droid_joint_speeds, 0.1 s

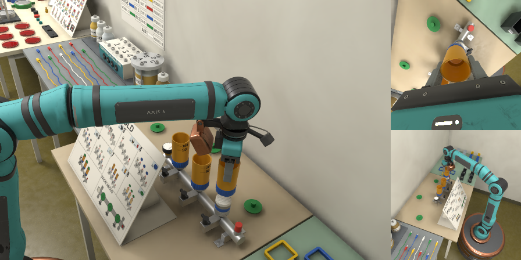R joints 69 5 85 0 90 -161, 290 -605 227, 0 0 -100, -100 -3 0, 57. Base. Camera -438 -614 901, 79 12 -61, 19 -98 5

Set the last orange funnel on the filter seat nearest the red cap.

[0.03, -0.02, 0.03, 0.07, -0.04, -0.05, 0.52, 0.000, 0.000, 0.00]
